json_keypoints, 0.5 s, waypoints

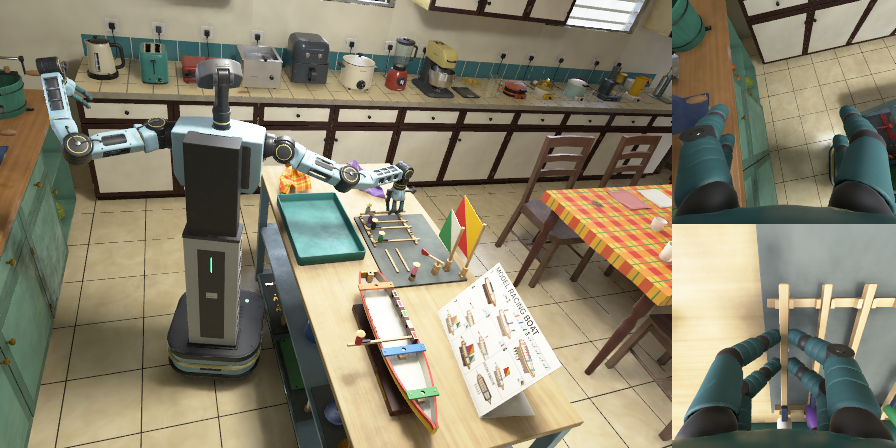R 212 -765 56, 0 -1 -100, -97 -25 0, 3, tips 18 -9 131, 19 10 131, -19 10 132, -19 -10 131. L 231 612 396, 62 11 -78, 8 -99 -7, 112, tips 19 66 131, 19 -66 131, -19 -66 131, -19 66 131. Base. Camera -1474 -262 1211, 79 -12 -60, -3 -99 16
{"right": {"points": [211.7, -763.9, 176.2, 223.3, -762.4, 56.2, 200.8, -768.2, 56.2], "thumb": [18.5, -9.3, 130.7], "index": [18.6, 10.1, 131.1], "middle": [-18.6, 9.9, 131.6], "ring": [-18.6, -9.6, 131.1]}, "left": {"points": [157.3, 599.4, 489.2, 236.4, 546.6, 390.8, 226.5, 677.5, 400.7], "thumb": [18.6, 66.1, 131.0], "index": [18.6, -66.1, 131.0], "middle": [-18.6, -66.1, 131.0], "ring": [-18.6, 66.2, 131.0]}, "base": [0.0, 0.0, 0.000]}

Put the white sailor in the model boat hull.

{"right": {"points": [186.5, -703.5, 328.6, 210.7, -758.5, 224.2, 191.6, -764.4, 224.8], "thumb": [18.5, 2.9, 125.5], "index": [18.6, -8.1, 121.9], "middle": [-18.6, -11.2, 120.9], "ring": [-18.6, 10.9, 120.5]}, "left": {"points": [156.7, 600.2, 489.0, 235.9, 547.2, 390.7, 226.0, 678.2, 400.5]}}
